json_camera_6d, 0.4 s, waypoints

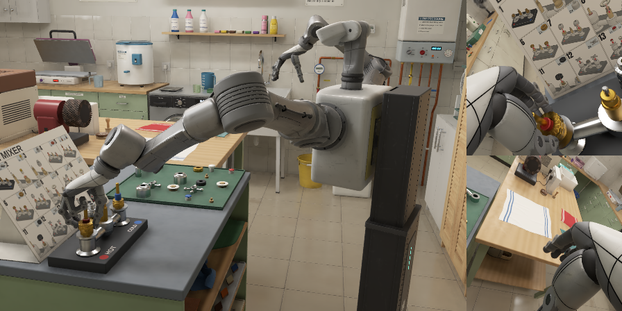R 228 -323 1906, -2 96 28, -86 -16 49, 104, tips 9 -10 133, 25 112 135, 7 113 135, -11 113 131. L -370 164 1136, -2 96 28, 100 1 4, 30, tips 15 -26 134, 25 -73 135, 6 -72 134, -11 -47 60. Base. Camera 1464, 2 -96 -28
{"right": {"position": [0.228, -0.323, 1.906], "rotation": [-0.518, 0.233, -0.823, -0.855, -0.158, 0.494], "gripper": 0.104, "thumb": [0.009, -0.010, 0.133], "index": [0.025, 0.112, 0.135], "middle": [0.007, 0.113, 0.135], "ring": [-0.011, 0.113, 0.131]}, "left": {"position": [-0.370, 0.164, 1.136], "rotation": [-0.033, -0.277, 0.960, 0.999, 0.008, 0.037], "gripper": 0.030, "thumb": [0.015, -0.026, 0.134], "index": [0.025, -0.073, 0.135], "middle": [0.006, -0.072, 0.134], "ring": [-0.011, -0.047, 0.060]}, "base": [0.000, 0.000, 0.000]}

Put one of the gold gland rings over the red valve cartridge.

{"right": {"position": [0.227, -0.323, 1.905], "rotation": [-0.518, 0.233, -0.823, -0.855, -0.159, 0.493], "gripper": 0.104, "thumb": [0.009, -0.010, 0.133], "index": [0.025, 0.112, 0.135], "middle": [0.007, 0.113, 0.135], "ring": [-0.011, 0.113, 0.131]}, "left": {"position": [-0.370, 0.165, 1.136], "rotation": [0.530, -0.231, 0.816, 0.848, 0.161, -0.505], "gripper": 0.016, "thumb": [0.018, -0.060, 0.122], "index": [0.023, -0.056, 0.130], "middle": [0.007, -0.055, 0.127], "ring": [-0.011, -0.047, 0.060]}, "base": [0.000, 0.000, 0.001]}
